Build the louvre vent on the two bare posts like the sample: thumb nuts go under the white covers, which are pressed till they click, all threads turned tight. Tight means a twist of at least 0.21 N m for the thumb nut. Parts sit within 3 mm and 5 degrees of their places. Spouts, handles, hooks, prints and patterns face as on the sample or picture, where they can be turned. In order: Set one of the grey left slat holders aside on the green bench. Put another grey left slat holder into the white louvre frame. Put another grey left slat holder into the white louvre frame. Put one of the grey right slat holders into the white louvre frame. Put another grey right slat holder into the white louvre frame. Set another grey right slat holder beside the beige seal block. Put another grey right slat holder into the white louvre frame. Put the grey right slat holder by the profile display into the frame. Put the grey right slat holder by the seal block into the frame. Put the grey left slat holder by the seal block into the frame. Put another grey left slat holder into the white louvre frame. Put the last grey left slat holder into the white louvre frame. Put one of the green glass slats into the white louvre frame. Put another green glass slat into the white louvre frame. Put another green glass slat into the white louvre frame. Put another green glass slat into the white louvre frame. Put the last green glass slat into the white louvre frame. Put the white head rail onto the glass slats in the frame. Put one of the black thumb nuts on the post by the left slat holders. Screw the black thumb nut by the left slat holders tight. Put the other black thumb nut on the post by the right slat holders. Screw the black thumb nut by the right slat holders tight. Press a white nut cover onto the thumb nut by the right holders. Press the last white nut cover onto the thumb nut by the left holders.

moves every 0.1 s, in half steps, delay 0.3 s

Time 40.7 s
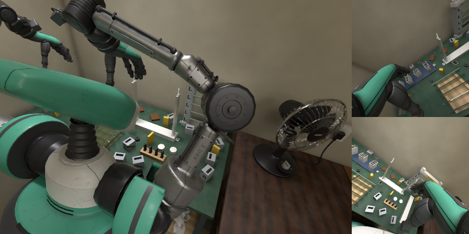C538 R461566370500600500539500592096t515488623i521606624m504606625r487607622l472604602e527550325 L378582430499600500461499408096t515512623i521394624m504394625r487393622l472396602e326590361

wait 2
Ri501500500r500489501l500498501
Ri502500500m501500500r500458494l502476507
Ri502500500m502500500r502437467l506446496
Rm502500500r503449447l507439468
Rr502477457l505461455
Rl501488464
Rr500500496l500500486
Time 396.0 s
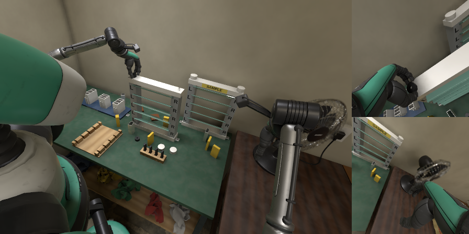C538 R572593337502600499564499577066t515506625i523587626m506587626r490540566l479539560e535597255 L451600459500600501460501408027t518472624i524427626m506433625r489457556l478458551e366577404

Lt497509500m500497500r501503505l501502506
Lt498505500i500502499r500501506l500500504
Lt500500501i500501500m501499501r500500504l500500502
Lt500498500i500501500r500499503l500500502
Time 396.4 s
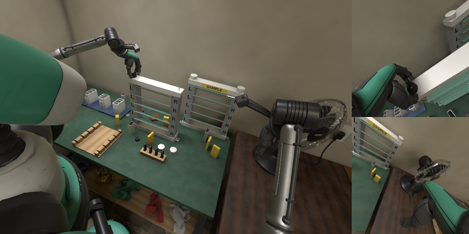C538 R572593337502600499564499577066t515506625i523587626m506587626r490540566l479539560e535597255 L451600459500600501460501408038t516480624i524425626m506428625r490459559l478460553e366577404

Lr500500502
Lt500498500r500500502
Ll501500501
L502500499500494500500t500500501r500500501l501501502
L500500500500482500500t500494499i500503500m500504499l501501501
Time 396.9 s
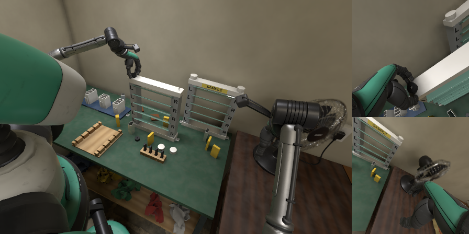C538 R572593337502600499564499577066t515506625i523587626m506587626r490540566l479539560e535597255 L451600459500600502460501408039t515480624i524426625m507427625r490460565l478460558e366577404

L500500500498462501500t501485497i499508499m499508498r500500497l500500498
L500500500496432501500t502481495i499510498m499510497l501500497
L500500500498410501500t502487497i499507499m500505499
L501500502500400500500t503493499i500501500m500501500r500500497l501499498e569444520
L501500502498404501500t501502501i500499501m500500501l501500498
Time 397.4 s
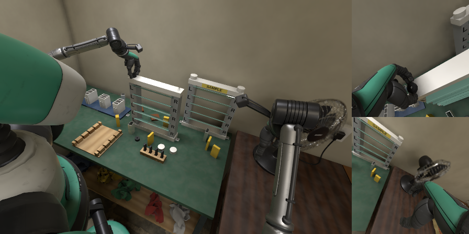C538 R572593337502600499564499577066t515506625i523587626m506587626r490540566l479539560e535597255 L451600459500600501473501404031t514476624i524429625m506431624r490460565l479461559e367575405

L499500503498414501500t501505501i500497501m500499501r500500497l500499498
L499500503498436501500r500499500l500500501
L498500501500466500500i500497500m500497500r500500502l500500502
Lt500503500i500497500r500500506l500501505
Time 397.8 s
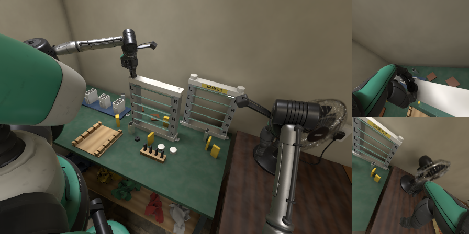C538 R572593337502600499564499577066t515506625i523587626m506587626r490540566l479539560e535597255 L451600459500600500540500408025t514472623i523432625m506433624r490460561l479460555e381565409

Li501497500m500497500
Li501497500r500500502l500500502
Lr500500501l500500501
hold
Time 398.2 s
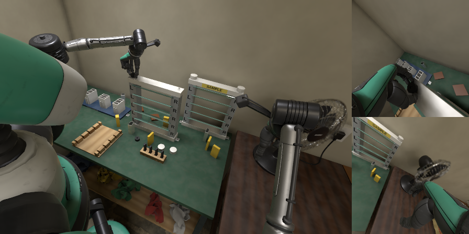C538 R572593337502600499564499577066t515506625i523587626m506587626r490540566l479539560e535597255 L451600459500600501565500424031t515476624i523430625m506430625r490460563l479461557e388562410

Lt500495500i500505500m500504500
Lt500491500i500510500
Lm500504500
Lt500502500i499504500m500498500
Lt501494498i499502499m500502499
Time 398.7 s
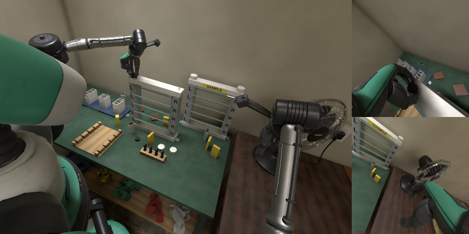C538 R572593337502600499564499577066t515506625i523587626m506587626r490540566l479539560e535597255 L451600459500600500565500424033t515477624i524429625m506429625r490460566l479461560e388562410

Lt502479494i498509497m500510497r500500497l500499498
Lt504466486i498516494m499517493l501500497
Lt505464484i497518493m499515493r500500497l501499497
Lt505467486i497518494m500513495r500500497l501499497
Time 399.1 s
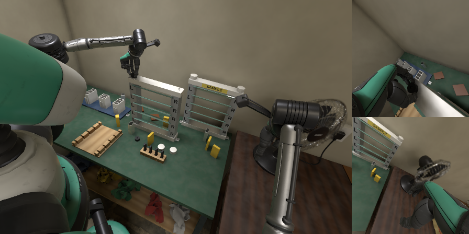C538 R572593337502600499564499577066t515506625i523587626m506587626r490540566l479539560e535597255 L451600459500600500565500424024t515473624i524435625m506433625r490460566l479461560e388562410

Lt504475491i498514496m500509497r500500497
Lt504471489i498516495m500511496r500500497l500500498
Lt505468487i497518494m500513495r500500497l500500498
L498500501500504500500t505466485i497519493m500514494l500500498
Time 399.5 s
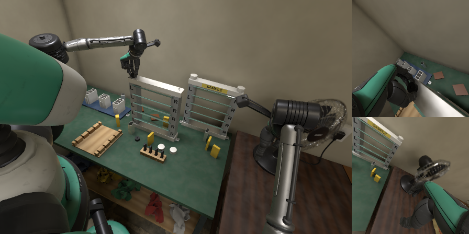C538 R572593337502600499564499577066t515506625i523587626m506587626r490540566l479539560e535597255 L451600459500600500565500424020t514471624i523435625m506436624r490460562l479460556e388562410

L498500501500510500500t505467486i497518493m500513494r500499497l500499498
L498500501500520500500t504468487i498518494l500499498
L498500501500530500500t504469488i498517494m500512495
L498500501500536500500t503473490i498515495m500510496r499499499l500499499
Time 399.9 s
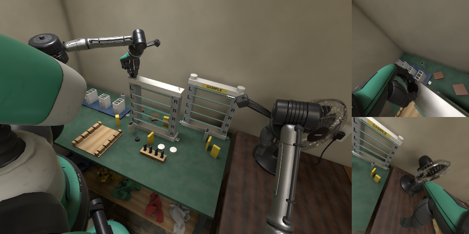C538 R572593337502600499564499577066t515506625i523587626m506587626r490540566l479539560e535597255 L451600459500600500563500423020t515471624i524435625m506436624r490460559l479460553e388562410

L501500502499536498500t503472489m499511495
L501500502499536498500t503476492i497513496m499509497r499499499
L500500500502538499500t503479493i498512496m500507497r500499499l500500499
L500500500502538499500t503481494i498511497
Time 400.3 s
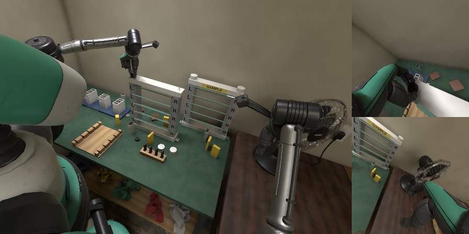C538 R572593337502600499564499577066t515506625i523587626m506587626r490540566l479539560e535597255 L451600459500600500545500411020t514471624i524436625m506436624r490458557l478458551e383564409

L500500500500536500500
L500500500500536500500t502479493r500499500
L500500500499536498500i498512496
L500500500499536498500t502478493i498513496m499508497
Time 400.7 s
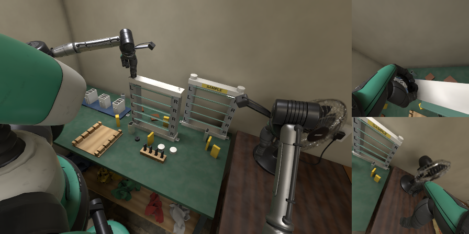C538 R572593337502600499564499577066t515506625i523587626m506587626r490540566l479539560e535597255 L451600459500600500519500402021t515471624i524435625m506436624r490457556l478458550e376568408

L500500500500536500500t502477493
L500500500500534500500t502477492m500509496
L500500500500530500500
L500498500502522499500
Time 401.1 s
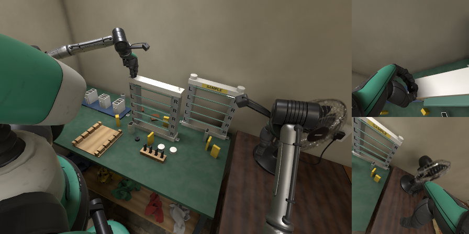C538 R572593337502600499564499577066t515506625i523587626m506587626r490540566l479539560e535597255 L451600459501600500492500400021t515471624i524435625m506436624r490457556l478458550e371572406

hold
hold
Lt502474491i498515495m499510496
Lt502471489i498516494m499511495
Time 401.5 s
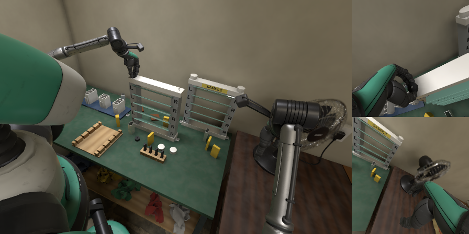C538 R572593337502600499564499577066t515506625i523587626m506587626r490540566l479539560e535597255 L451600459500600500474501404020t515471624i524435625m506436624r490457556l478458550e368575405

L502500499500492500500t501485496i499508498m500506498
L500500500500480500500t501500500i499500500m501500500
L500500500498456501500t501501500i500499500m501499500
L500500500498424501500t501502500i500498500m500499500e548460517
L502500499498404501500t501501500i500498500m500498500
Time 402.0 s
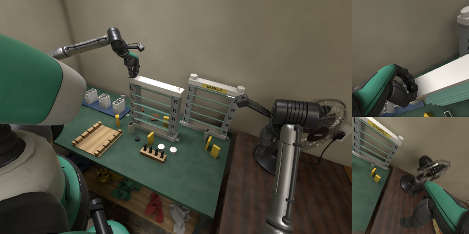C538 R572593337502600499564499577066t515506625i523587626m506587626r490540566l479539560e535597255 L451600459500600501478501403021t514471624i524435625m506436624r490457556l478458550e368575405

L501500502499396503500t501502500i500497500m500498500e581442518
L500500500499396503500t501504500i500496500m500495500r500502503l500501503
L500500500499396503500i500495500m500495500r500501503e593456509
L502500499498402501500t500502500i500497500m500497500r500502506l501502506e589448498
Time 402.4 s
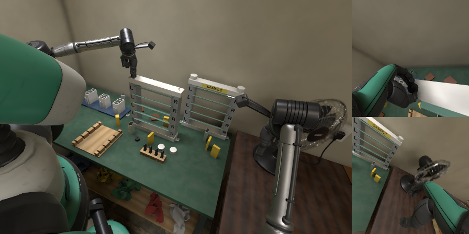C538 R572593337502600499564499577066t515506625i523587626m506587626r490540566l479539560e535597255 L451600459501600500533500406026t514474624i524433625m507433625r490457556l478458550e377568408

L499500498498416501500r500500504l501501503e581438488
L498498501500440500500r500501502e557454486
L499498503500472500500r500500502l501501503
L498500501i500501500l500501504
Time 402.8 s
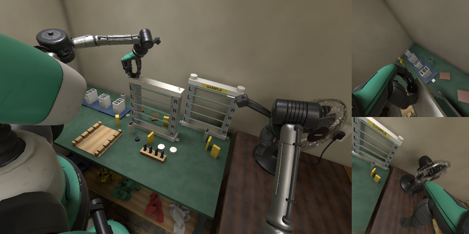C538 R572593337502600499564499577066t515506625i523587626m506587626r490540566l479539560e535597255 L452600459500600500588500452034t514478624i524428625m507428625r490459561l478460555e395557410

L497500499500500500500r500500502l500501503
Lr500500502
L500498500
L500498500500508500500t500495500i500505500m500504500r500501502
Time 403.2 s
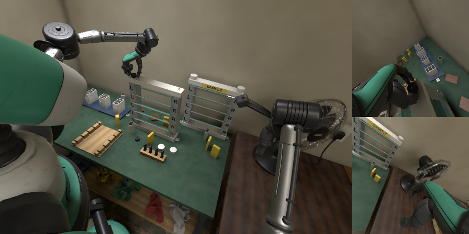C538 R572593337502600499564499577066t515506625i523587626m506587626r490540566l479539560e535597255 L451600459500600500595500470034t515478624i524429625m507428625r490459563l479461559e403551408

L500500500500520500500
L500500500500546500500i500505500m500504500
L498500501500578500500t500496500i500505500m500504500
L499500498500598500500t500501500i500501500m500504501e410542503
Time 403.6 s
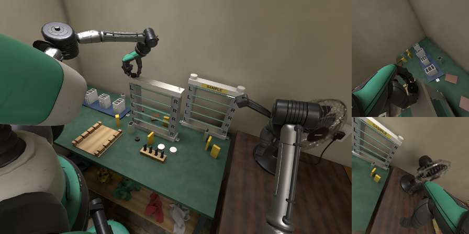C538 R572593337502600499564499577066t515506625i523587626m506587626r490540566l479539560e535597255 L451600459500600500594500467029t515475624i524432625m507430625r490460566l478461559e402552408

L499500496502606499500m500504501
L497500499501606497500t500486496i499507498m499505498r500500499l501499499e405576496
L500500500501606497500t502471490i498515495m499511494r500500497l501499498
L502500499502606499500t504463484i497521492m499515491l501499497
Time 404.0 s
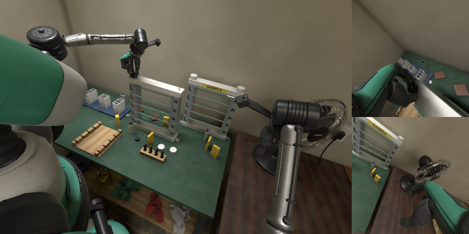C538 R572593337502600499564499577066t515506625i523587626m506587626r490540566l479539560e535598255 L451600459500600499560500420025t516474625i524434626m507435626r490460566l478461559e389556408

L502498499502606499500t503471489i498517494m500510495r500500497
L502498499502606499500t503477492i498515496m500508497r500500497l500500498
L499498498501606497500i498514496r500500497l500500498
L499498498501606497500t503480493i498513496m500507497r500500497l500500498
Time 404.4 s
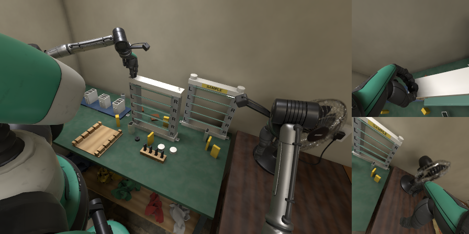C538 R572593337502600499564499577066t515506625i523587626m506587626r490540566l479539560e534597255 L451600459500600500486500401020t515470624i524434625m505437624r490460563l479460557e371571406

L501498497502606499500t501482494m500506497r500500497l500499498
L501496497502606499500l500499498
L501496497502606499500t500484495i498513496m501505497r500499498l500499498
L501496496502608499500t500482494i498514495m501506497r500499498l500499498
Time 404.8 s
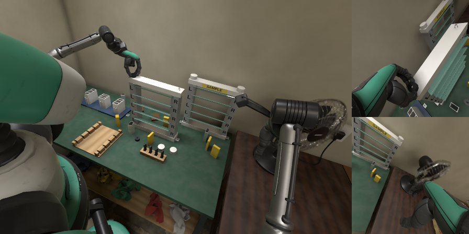C538 R572593337502600499564499577066t515506625i523587626m506587626r490540566l479539560e535597255 L451600459500600499421500439020t516470624i524433626m505437625r490460560l479460554e364579403

L500496494502608499500t497479493i498516495m501507497
L499496492502592499500t494475490i497519493m501509496r499499499l500499499e575448524
L500496494500460500500t491476490i497520493e469516490
Lt491475490i497519494r499498499
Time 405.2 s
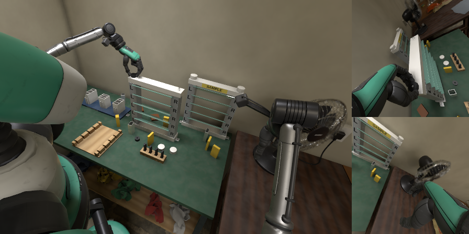C538 R572593337502600499564499577066t515506625i523587626m506587626r490540566l479539560e535597255 L451600460500600500401500511019t523469623i524432626m505437624r490459557l478459552e370573406

L495496498
hold
Lt500476491i497518494m501512495
L501496502501506502500t501473489i497519493m500513494
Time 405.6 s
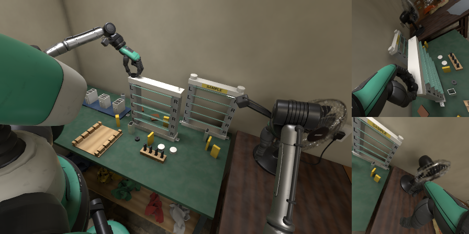C538 R572593336502600499564499577066t515506625i523587626m506587626r490540566l479539560e535597255 L451600459500600501400500503020t514469623i524434626m505435625r490458556l478458551e371572406

L500496500501514502500
L498496501500522500500
L501496502500532500500
L500496500500536500500
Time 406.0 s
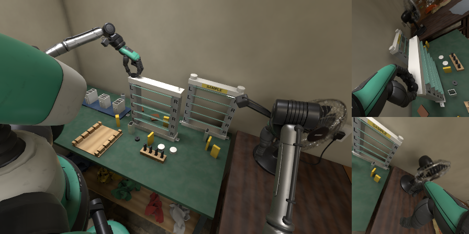C538 R572593337502600499564499577066t515506625i523587626m506587626r490540566l479539560e535597255 L451600459500600501400500505020t515469623i525434625m505436625r490457556l478458551e370573406

L500496500500538500500
L499496498501540502500t496472488i496520493m501511495
L499496496501540502500
L499496496500534500500t491473489
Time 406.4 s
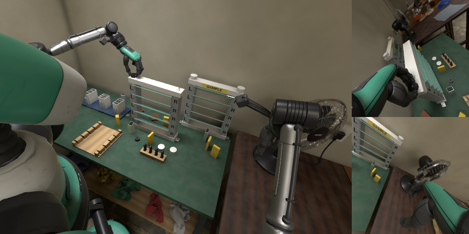C538 R572593337502600499564499577066t515506625i523587626m506587626r490540566l479539560e535597255 L451600460501600500404501527019t519469623i525433626m505437624r490457556l478458551e375570408

L499498496500486500500
Lt489473489i498522493
L497498499
hold
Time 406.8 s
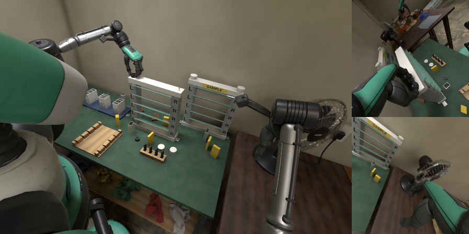C538 R572593337502600499564499577066t515506625i523587626m506587626r490540566l479539560e535597255 L451600460500600500412500547019t522469623i523433626m504438624r490457556l478458551e382566410

hold
Lt495486495i498510497m501506498
Lt500499500i500499500m500499500
Lt500501500i500499500
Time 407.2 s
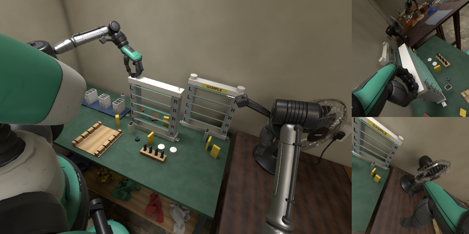C538 R572593337502600499564499577066t515506625i523587626m506587626r490540566l479539560e534597255 L451600460500600500407500536019t518469624i525433626m505437624r490457556l478458551e378568409

Lt499501500i500499500m500498500
Lt499502500i500499500m500498500
Lt499502500i500498500m500497500
Lt498508500i499494499m500491500r500500503l501502502
Lt497507500i499496499m501491500r500501504l500501503
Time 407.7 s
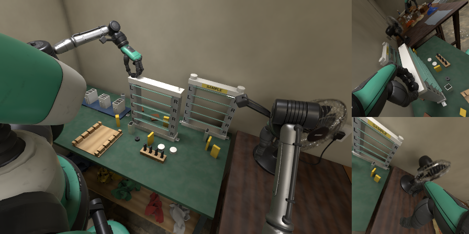C538 R572593337502600499564499577066t515506625i523587626m506587626r490540566l479539560e535597255 L451600460500600500407500537023t519471624i525431626m505436625r490457556l478458551e379568409

Lm501495500r501503505l501502505
Lr500502505l500501504
Lt499501500m501501500r500500504
Li500501500r500499503l500500502
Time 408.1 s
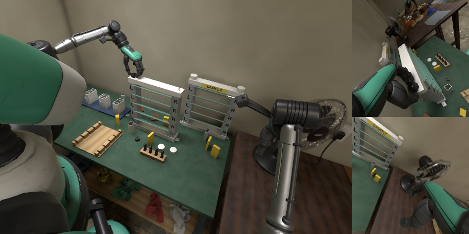C538 R572593337502600499564499577066t515506625i523587626m506587626r490540566l479539560e535597255 L451600460500600500407500537036t517478624i524426625m505427625r490458558l478459553e379568409

Lr500500502
Lr500500502l501500502
hold
L500498500500492500500r500500501
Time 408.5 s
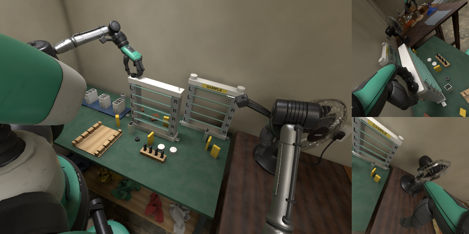C538 R572593337502600499564499577066t515506625i523587626m506587626r490540566l479539560e535597255 L451600460500600500407500537038t516480624i524427625m506427625r490459564l478460557e379568409

L500496500500480500500l500501501
L497492499500454500500
L497486499500424500500
L499482498500402500500
L501480497500396500500
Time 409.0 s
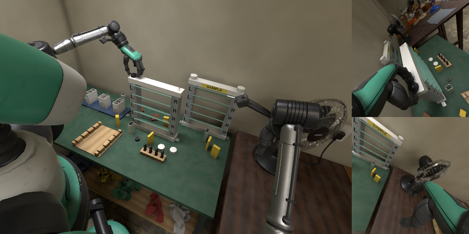C538 R572593337502600499564499577066t515506625i523587626m506587626r490540566l479539560e535597255 L451600460500600500405500531038t516480624i524427625m506427625r490459566l479461559e377569408

L501482497499402498500
L502484499499412498500
L500490500498438501500
L500496500498470501500
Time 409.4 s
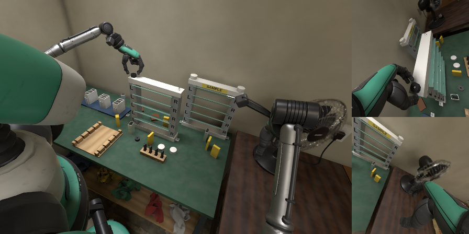C538 R572593337502600499564499577066t515506625i523587626m506587626r490540566l479539560e535597255 L451597460499600501406499467038t516480624i524427625m506427625r490459566l478461560e366576404

L500498500500492500500
L498500501
hold
hold
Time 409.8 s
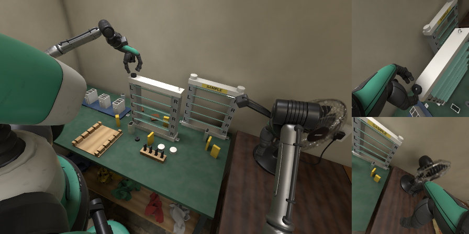C538 R572593337502600499564499577066t515506625i523587626m506587626r490540566l479539560e535597255 L451595460500600500430500428038t516480624i524427625m506427625r490459566l478461560e365577403

L501508497
L502516495
L501518496498500501500
L501514496
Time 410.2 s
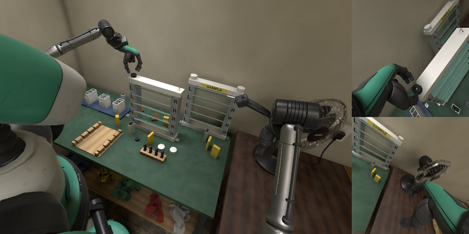C538 R572593337502600499564499577066t515506625i523587626m506587626r490540566l479539560e535597255 L451595460500600501430500428038t516480624i524427625m506427625r490459566l478461560e365577403

L499512498
L500510500
hold
hold
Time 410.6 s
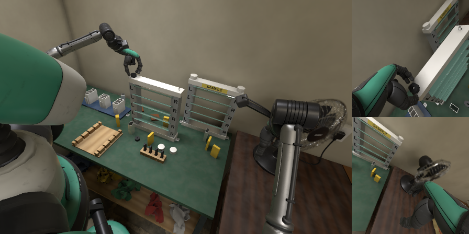C538 R572593337502600499564499577066t515506625i523587626m506587626r490540566l479539560e535597255 L451598459499600500430499428038t516480624i524427625m506427625r490459566l478461560e364578403

hold
Lt499495500i500505500m500505500
Lt499490500i500510500m500510500
Lt500489500i500510500m500510500
Lt501492498i499504499m500503499r500500499l501499499
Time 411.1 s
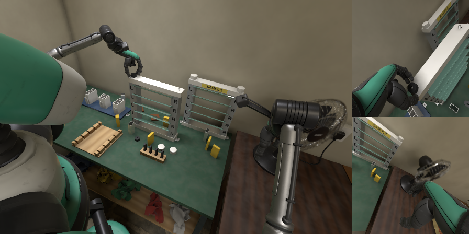C538 R572593337502600499564499577066t515506625i523587626m506587626r490540566l479539560e535597255 L451599459499600500430499428037t516480624i524427625m506427625r490459566l478461560e364578403

Lt502481494i498509497m500507497r500500497l501499498
L499500498t504468486i497515494m499513493l501500497
Lt504466485i498517494m499515493r500500497l500500497
Lt504466485i498519493m499517493r500500497
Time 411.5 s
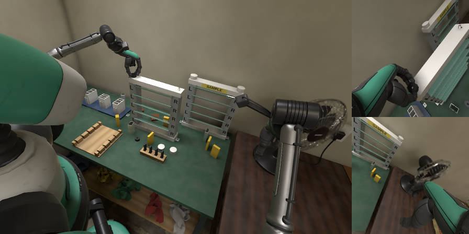C538 R572593337502600499564499577066t515506625i523587626m506587626r490540566l479539560e535597255 L451599459499600500430499428023t515472624i524434625m506434625r490459565l479461559e364578403

Lr500500497l501500498
Lr500500497l501499498
Lt505466485l501499498
Lr500499497l500500498
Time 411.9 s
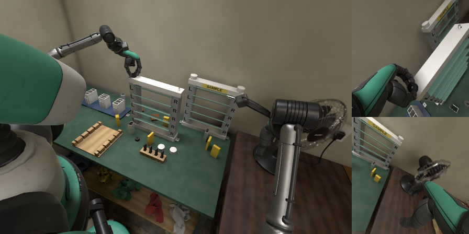C538 R572593337502600499564499577066t515506625i523587626m506587626r490540566l479539560e535597255 L451600459500600500430500428020t514470623i524435625m505435624r490460562l479461556e364578403

L500498500500504500500l500500498
L500498500500512500500
L500498500499522498500m500515493r499499498l500499499
L500498500499530498500
L502498499502534499500
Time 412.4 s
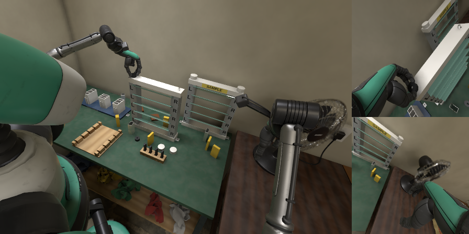C538 R572593337502600499564499577066t515506625i523587626m506587626r490540566l479539560e535597255 L451599459499600500430499429020t514470623i525435625m505436624r490459558l479460553e364578403

L502498499502536499500t501467486r500498499l500499499
L501498497500536500500
L503498497500538500500t497469486m501513494
L503498497500538500500
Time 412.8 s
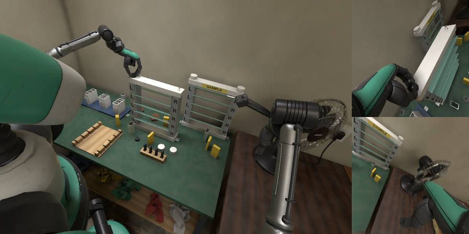C538 R572593337502600499564499577066t515506625i523587626m506587626r490540566l479539560e535597255 L451600459500600500417500444019t518470624i525435625m504437624r490458556l478459552e364578403

L502498495500538500500t493470487i497519494m502511495
L504496492500532500500t490471487m502510495
L501498497500496500500t488472488
L501498496500486500500t485472487
